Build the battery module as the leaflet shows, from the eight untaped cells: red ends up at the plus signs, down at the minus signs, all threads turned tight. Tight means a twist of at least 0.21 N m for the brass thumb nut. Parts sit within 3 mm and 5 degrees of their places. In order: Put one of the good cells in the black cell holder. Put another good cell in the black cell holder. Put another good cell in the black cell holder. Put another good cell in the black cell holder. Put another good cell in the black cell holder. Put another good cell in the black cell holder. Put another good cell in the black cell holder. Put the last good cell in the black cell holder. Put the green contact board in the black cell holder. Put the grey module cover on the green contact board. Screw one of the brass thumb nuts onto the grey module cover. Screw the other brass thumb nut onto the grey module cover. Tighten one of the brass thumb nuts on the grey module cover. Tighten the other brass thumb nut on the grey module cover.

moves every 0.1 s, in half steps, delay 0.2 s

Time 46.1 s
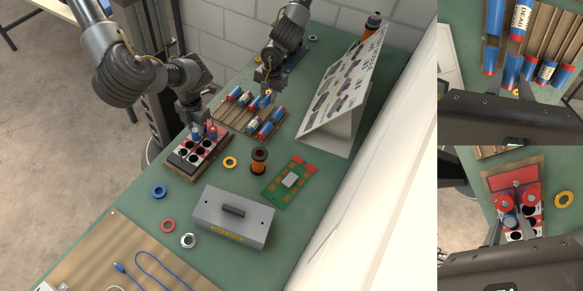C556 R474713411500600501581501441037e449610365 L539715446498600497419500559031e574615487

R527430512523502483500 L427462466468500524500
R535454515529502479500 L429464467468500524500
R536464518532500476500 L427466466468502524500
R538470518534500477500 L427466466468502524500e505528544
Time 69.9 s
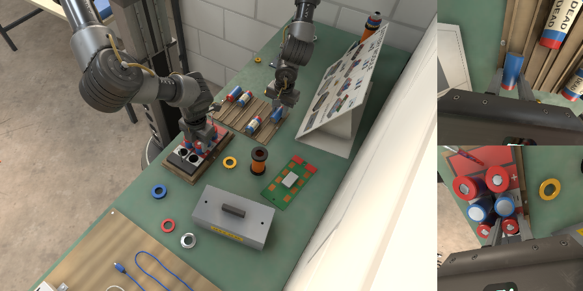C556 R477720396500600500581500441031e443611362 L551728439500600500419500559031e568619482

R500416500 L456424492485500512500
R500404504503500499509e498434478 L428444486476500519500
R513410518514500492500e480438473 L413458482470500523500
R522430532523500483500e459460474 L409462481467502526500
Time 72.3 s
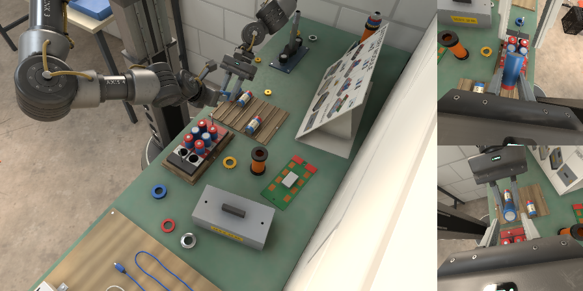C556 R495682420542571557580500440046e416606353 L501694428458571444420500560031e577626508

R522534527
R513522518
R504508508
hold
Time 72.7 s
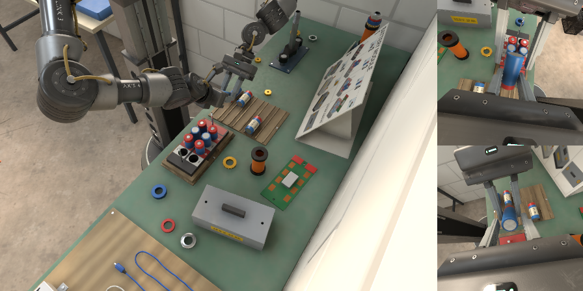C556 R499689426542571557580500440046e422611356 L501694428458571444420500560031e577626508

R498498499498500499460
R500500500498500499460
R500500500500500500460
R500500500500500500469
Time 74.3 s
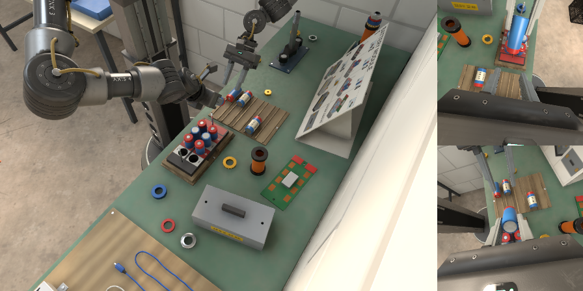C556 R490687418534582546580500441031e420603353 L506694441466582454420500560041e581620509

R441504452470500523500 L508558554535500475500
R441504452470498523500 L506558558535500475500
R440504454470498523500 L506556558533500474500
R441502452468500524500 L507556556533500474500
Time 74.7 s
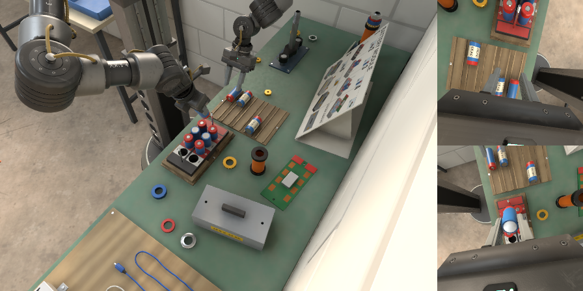C556 R479688409523593530580500440031e422597351 L507704451479594472420500560041e578619498

R442504450468500524500 L508552552532502476500
R447524454471500521500 L505540543527500480500
R455550462476500519500e534516511 L503528531518500485500
R470576478484500513500e526546516 L502516518510500491500
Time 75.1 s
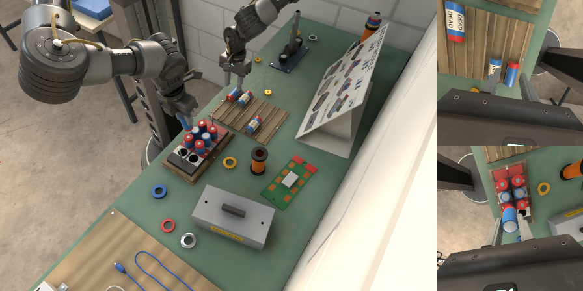C556 R467689399507599509581499441031e427591351 L509715462495600493420500560041e569622485

R488588491e511560517 L502508507506500496500
R497580501e501558515
R500556500e498538510
R500530500 L499500502
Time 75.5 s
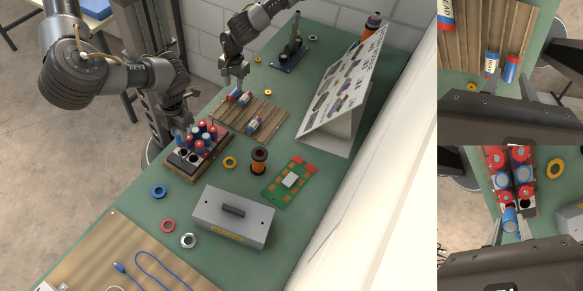C556 R462705395499600500581500441031e432599354 L509718465500600500420500560041e563624481

R500512500
hold
hold
hold
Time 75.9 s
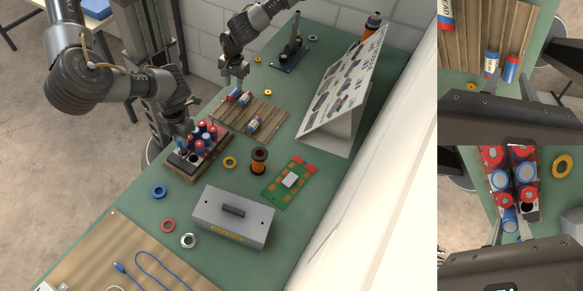C556 R462710395500600500581500441031e431604356 L509718465500600500420500560041e563624480

R500510500 L497516501
R499520502 L495532502500498500500
R499526502 L495542502
R499526502 L498538499e489518507
R500532500 L500536500
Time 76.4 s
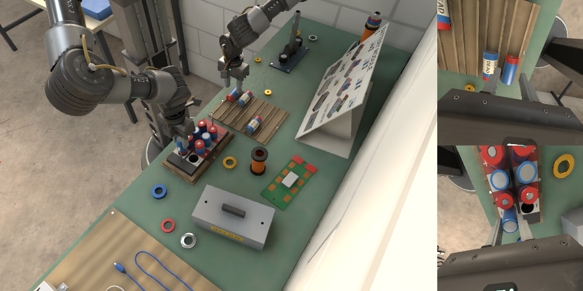C556 R462712395500600500581500441031e431606356 L509721465500600500420500559041e562626481

R501534503 L500530500
R501524503 L499520502
hold
hold
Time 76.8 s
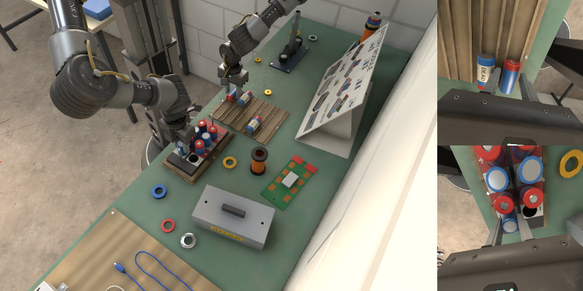C556 R462719395500600500581500441031e431610358 L508729465500600500419500559041e560630483

L500500500500500500460
hold
hold
hold
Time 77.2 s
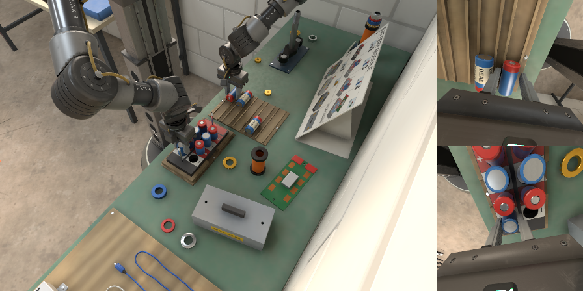C556 R462720395500600499581500441031e431611358 L508730465500600500419500559041e560630483

hold
hold
R501504503501500498510 L502484501
R501498503501500498506 L502468501
R501476503 L501452498
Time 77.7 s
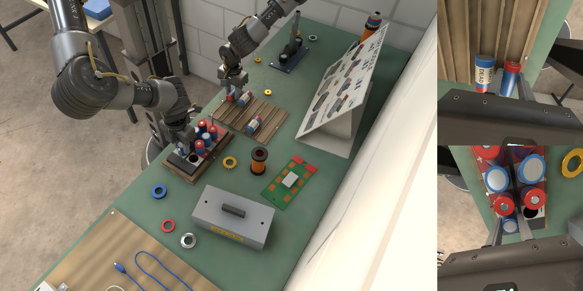C556 R462720395500600500581500441031e431611358 L508730465500600500419500559031e560630483

R500446500 L500440500
R502418501 L500428500e512456473
R505402504503500499509 L499426502e511452470
R523414519514500492500 L500438500e506458472
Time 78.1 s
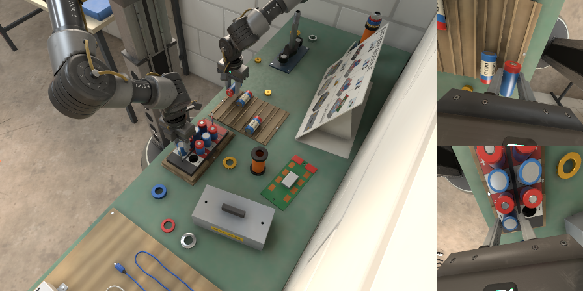C556 R462715395500600500581500441037e430608357 L508721465500600500419500559031e562626481

R541432532525500484500 L500454500500508500500e502460473
R555454542532500478500 L498476499500546500500e499466474
R559464543532500476500 L498492499500588500500e497474480
R558470545532500476500 L498498499500612500500
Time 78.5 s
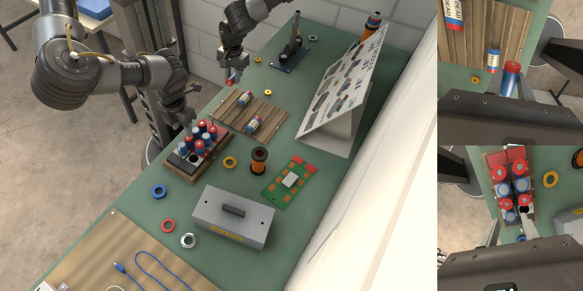C556 R467698399506599509581500441046e428597353 L508708465500600500420500561031e564617476

R559470548533500474500e469508497 L502498501500618500500
R559470548533500474500e471512498 L502500501500616500500
R558468545533500474500e473524503 L502500501500614500500
R557468542534500477500e477528504 L500500500500616500500
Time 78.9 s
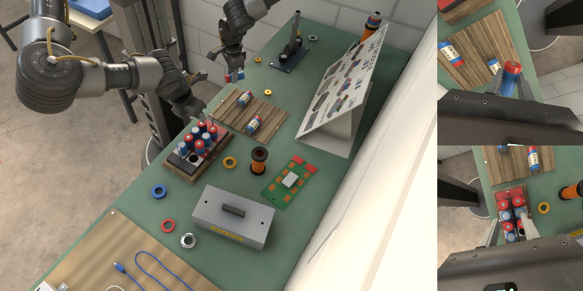C556 R479691408522593530581500441046e421598351 L508707465500600500479500598031e564613472

R554468539532502476500e483528506 L498498499500618500500
R545474534527502480500 L498498499500616500500
R531482526518500485500 L499500502500616500500
R518490515510500491500 L499500502500618500500e501498498
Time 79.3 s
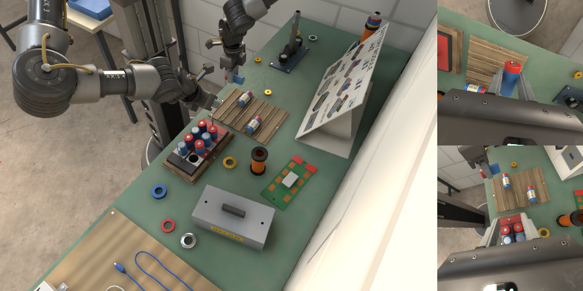C556 R490684417537578550580500441046e417602352 L508707465500600500557500582031e563609469

R506496507 L502498501499616502500e507508511
L502498501499616502500
L499498497497610501500
R500500500 L497494484490574503500
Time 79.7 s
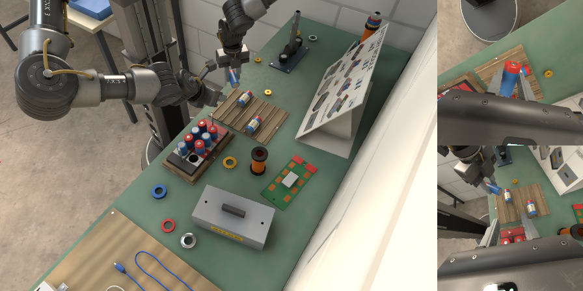C556 R494682420542571556580500440046e416605353 L508707465500600500599500513031e562608469

L494490470483534506500
L491486456476512512500
L488482446472510517500
L487480442469510520500
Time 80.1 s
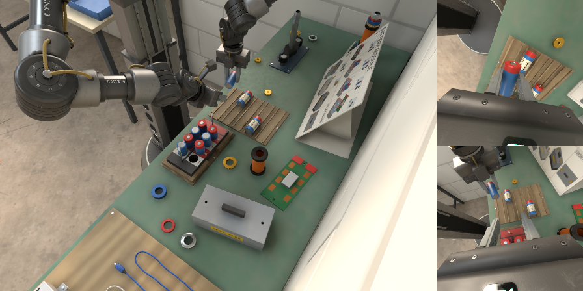C556 R494682420542571556580500440046e416605353 L508706462497600495592500460031e564607470

L488478440467510520500
L488478440465510519500
L486478439465510519500
L488476440467510520500
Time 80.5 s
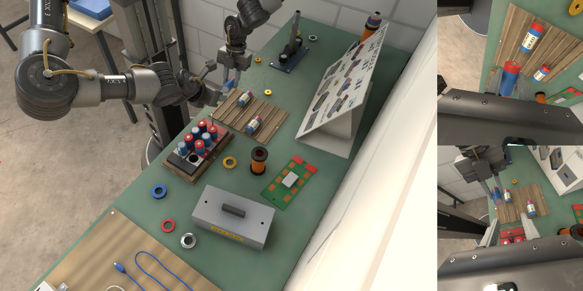C556 R495682420542571556580500440046e416605353 L505703451484596476588502453031e572608480

L488476440467510520500
L489476443467510520500
L491476445468508518500
L490480458475506514500
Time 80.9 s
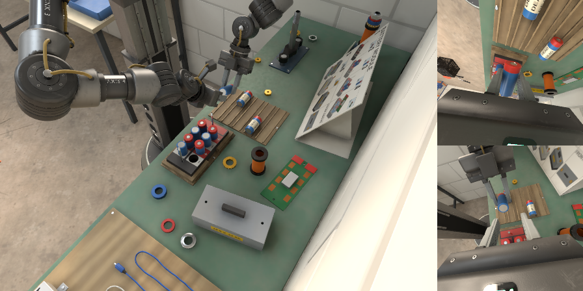C556 R495682420542571556580500440046e416605353 L503698439470585457584502446031e578613493

L492486469481506510500e501510515
L496492483489504507500
L499496491
hold
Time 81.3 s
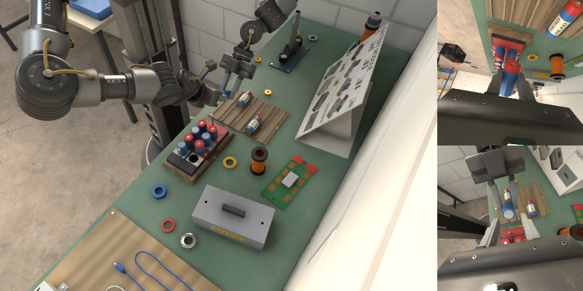C556 R495682420542571556580500440046e416605353 L501694430459573445581500441031e579618499

hold
hold
R511516517
R521532529
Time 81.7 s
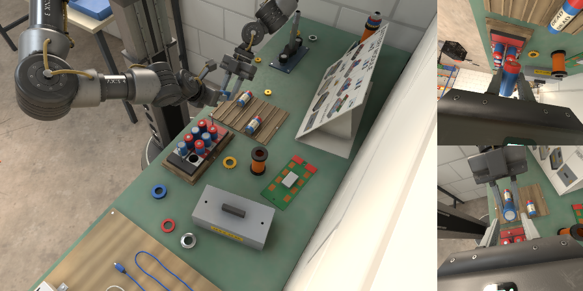C556 R495682420542571556580500440046e416605353 L501694428458571443580500440031e579618500

R525538535502500501500
R521534529 L502498501
R513522518
hold
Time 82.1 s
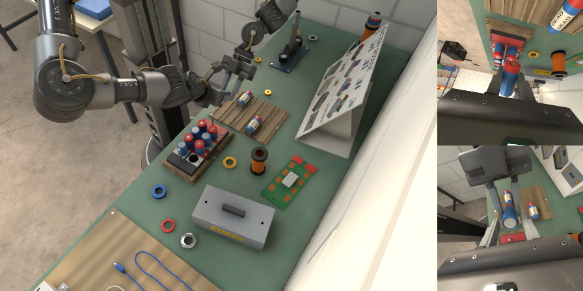C556 R499688426542571557580500440046e421610355 L501694429458571444580500440031e579618500

hold
R498498499500500500460
R500500500500500500460
R502500501500500500460
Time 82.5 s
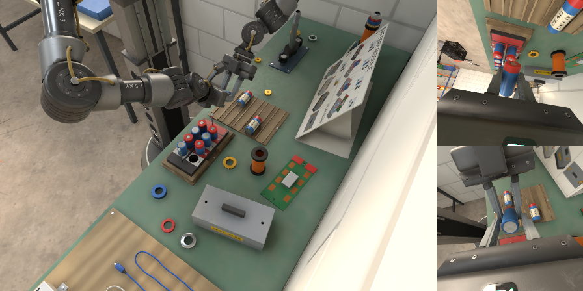C556 R499690427542571557580500440046e423613357 L501694428458571444580500440031e579617500

R499500502500500500460
R499498502500500500469
hold
R500500500 L500500500500500500510
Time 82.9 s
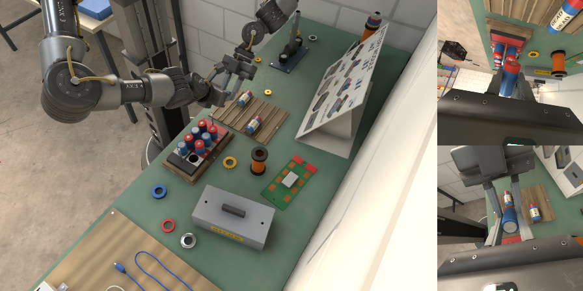C556 R500690427542571557580500440031e423613357 L501694429458571443580500440031e579617500

R500500500
hold
hold
R499496497 L501496503
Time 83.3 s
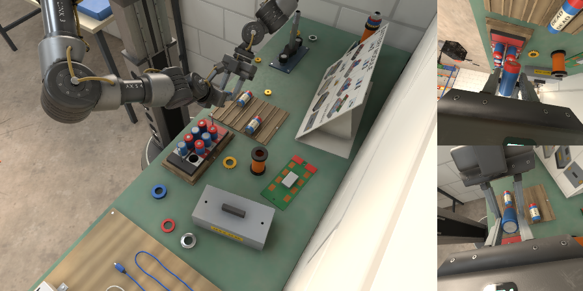C556 R500690427542571557580500440031e423613357 L501694428458571443580500440041e579617500

R488486485497500501500 L511480517
R478476473495500502500 L526464533
R470482459486500510500 L550456549507500494500
R464494453479500516500e504452484 L570458558515500488500
R461502445473500520500 L586464560523500483500
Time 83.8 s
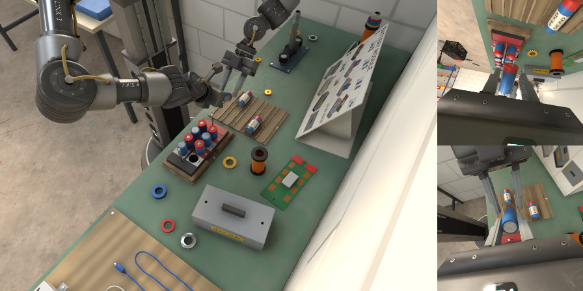C556 R497687424542572556580500440031e421610355 L503690432458571443580500440041e582615503

R460504442470500523500 L593472560529502481500e531396507
R457504439469498525500 L598474562532502478500e526394505
R457504437470498523500 L598472562532500478500e519400507
R457504439468500522500 L596472563530500477500e510412508
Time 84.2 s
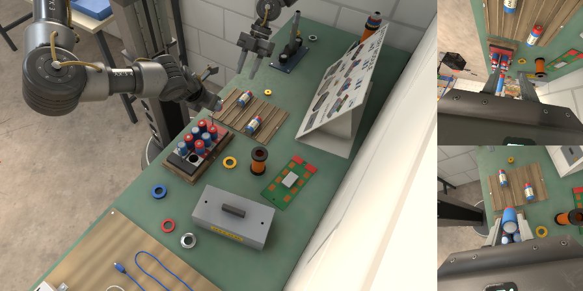C556 R490687414531585542580500440031e422600352 L519683444466582454580500440041e590597509

R456502441468500522500 L598472564530500477500
R456500441468500524500 L600472563530500477500e508438518
R458506440470500523500 L602472564532500478500e505448521
R463526446473500522500 L597472562531500480500e501448513
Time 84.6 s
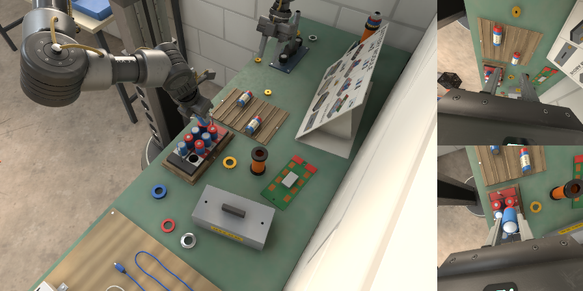C556 R481688401517596522580500441031e427592351 L539677456480594472580499440041e593579512

R465550451476500519500 L592472558529500479500e500458511
R477576470485498512500 L572478546524500481500e501482513
R492588488 L551484534518500487500e501488509
R498578499497500501500 L531490520509500493500
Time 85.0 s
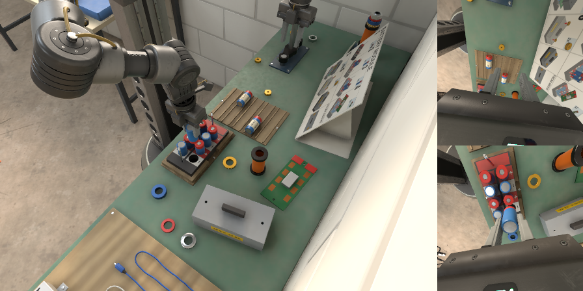C556 R473693390502600503580500441031e433590353 L559671469494599492580500440041e594569517

R499556502 L515496510506500496500
R499532504
R499512502 L500500500
hold
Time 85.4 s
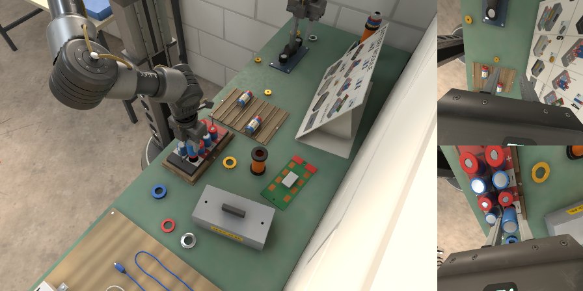C556 R472709388500600500581500441031e435601356 L566669474500600500580500440041e594567518

R500500500
hold
hold
hold
R500510500
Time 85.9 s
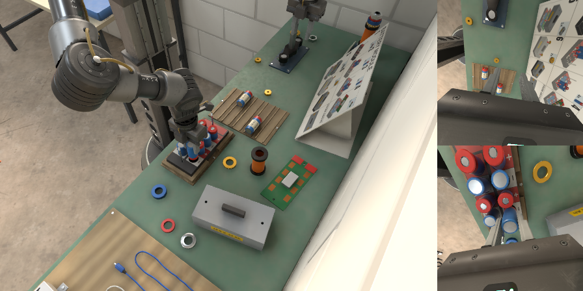C556 R472710388500600500581500441031e435603356 L566669474500600500580500440041e593567517

R498520499
R497526501
R500526500
R500532500
R500536500
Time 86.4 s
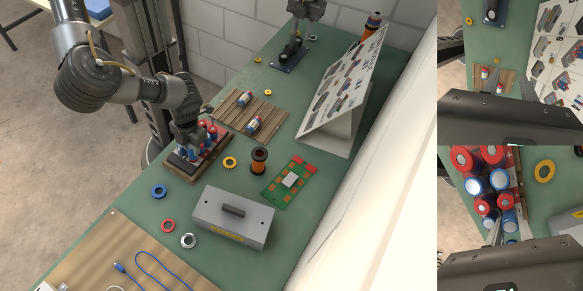C556 R472714388500600500581500441031e435605357 L566669474500600500580500440041e593567517

R499524502
hold
hold
R500502500500500500510
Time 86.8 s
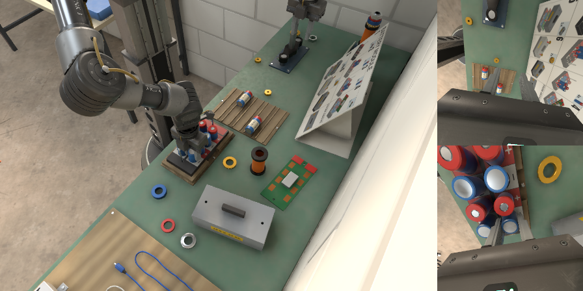C556 R472720388500600500581500441031e435609359 L566669474500600500580500440041e593567517

R500502500500500500506
hold
hold
R500496500e503492497
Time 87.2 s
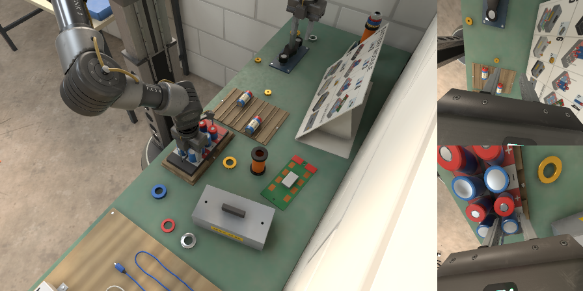C556 R472720388500600500581500441037e435609359 L566669474500600500580500440041e593567517

R499472502e502476490
R499444502e498456482
R500416500
R500408500
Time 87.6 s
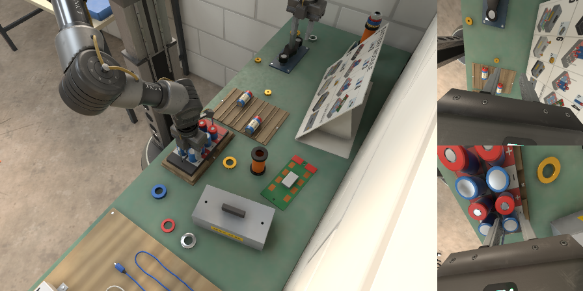C556 R472717388500600500581500441037e436608358 L566669474500600500580500440041e593567517

R500418500
R500438500
R500464500
R498484499
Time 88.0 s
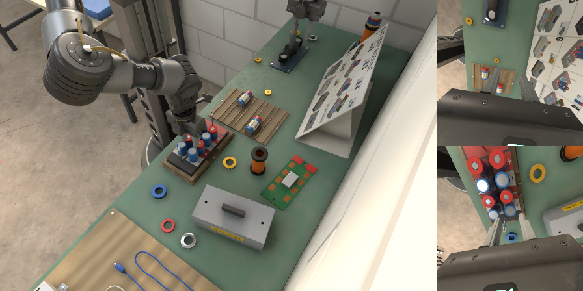C556 R472700388500600500581499441037e435596354 L566669474500600500580500440041e593567517

hold
R500500500
hold
hold
hold
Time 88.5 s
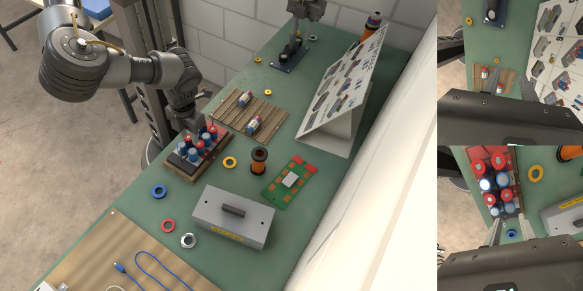C556 R472697388500600500581500441037e434593354 L566669474500600500580500440041e593567517

B501500497
B503500489
B505500476
B508500462
R497502497 L498500495 B511499450
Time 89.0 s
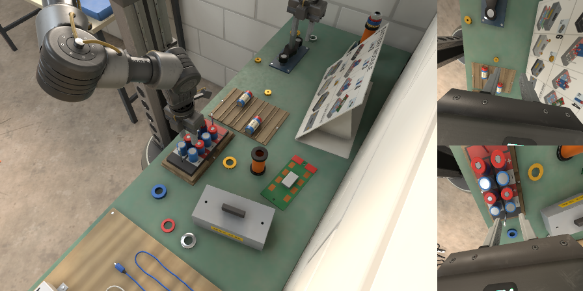C556 R470696387500600500580500440037e433593353 L566669471500600500579500439041e594567516

B513499440
L498500495 B515499431
R496500499 B516499425
B517499420
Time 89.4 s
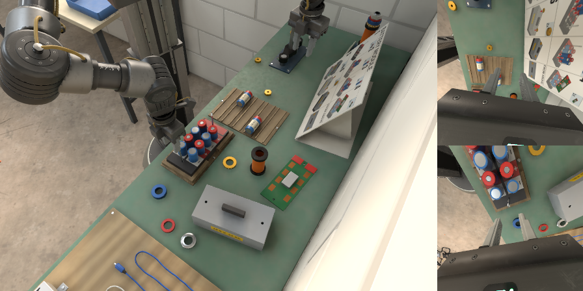C556 R456697381500600500570500428037e417593352 L564669449500600500569500428041e597567492

B518498417
L498498499 B519498417
B518498419
B516499426
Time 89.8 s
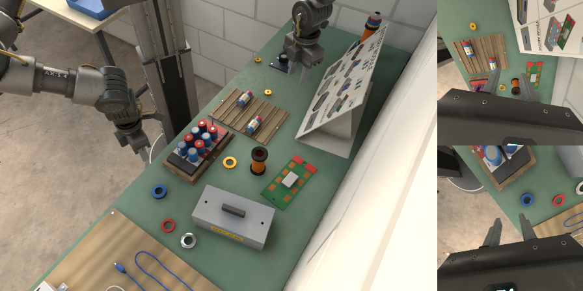C556 R433696375500600500552500415037e389593356 L553669417500600500551500414041e596567453

B515499432
B513499441
B511499451
R502498501 L503500503 B508499464
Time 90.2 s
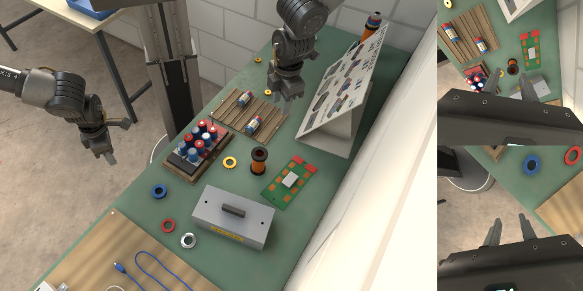C556 R411697374500600500533500406037e363593365 L537669390500600500532500405041e586567415

B505499477
R504498500 L503500503 B503500490
R506498502500500500500 L504500506
hold
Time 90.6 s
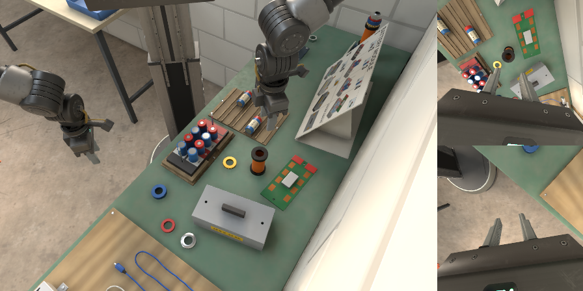C556 R401697375500600500524500403037e351593372 L528669379500600500523500403041e578567396

hold
hold
hold
L503526497500494500509
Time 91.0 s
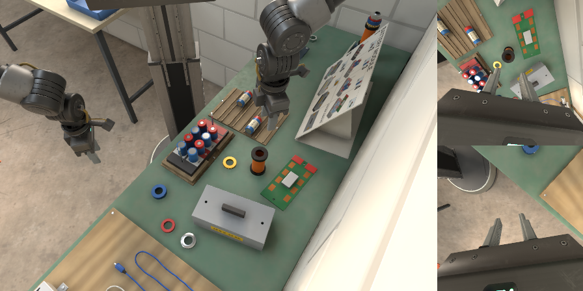C556 R402696375500600500524500403037e351593372 L529669380500600500523500403041e578567396

L508554495500488500500
L514582492500480500500
L517596489500476500500
L525600484500474500500
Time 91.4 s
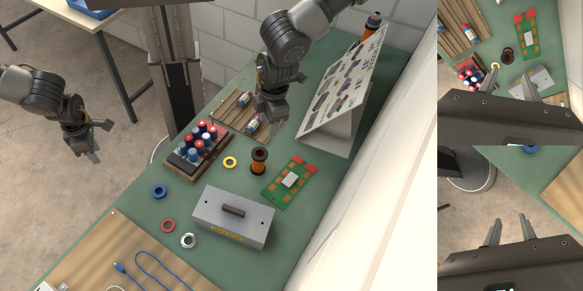C556 R401696375500600500524500403037e351593372 L530676379500600500528500404050e578571395

L536594477498472499500
L554566463498472499500
L571548452497472501500e521538525
L565556456497472501500
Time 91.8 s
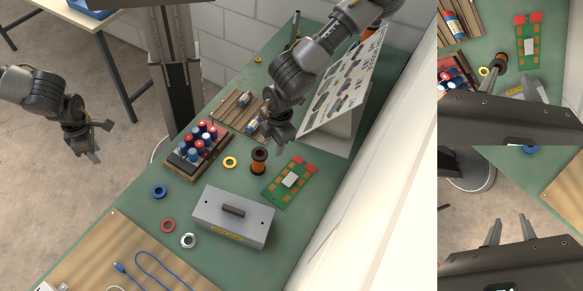C556 R402696375500600500524500403037e351593372 L536695375500600501546500411050e578585396

L547582473500472500500
L528596483500474500500
L516596487498476499500
L508578490498482499500
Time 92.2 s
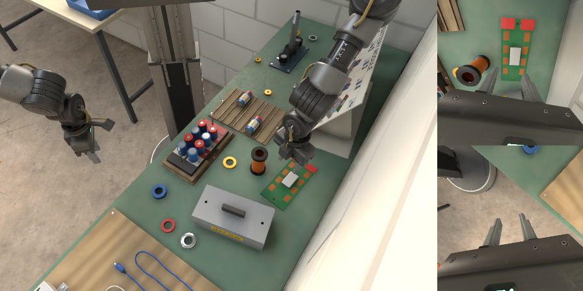C556 R402696375500600500524500403037e351593372 L548709368500600501563501422050e579595399

L504556495498486499500
L503530497
L502514501
hold
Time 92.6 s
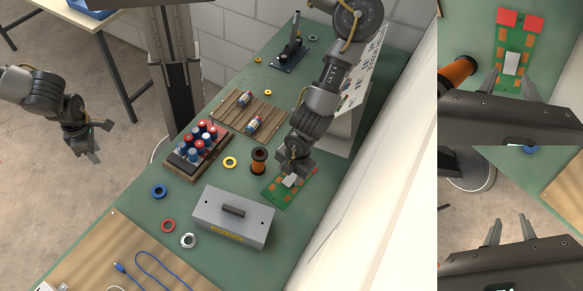C556 R401696375500600500524500403037e351593372 L550724366500600501572500430050e574607398

L500500500
hold
hold
hold
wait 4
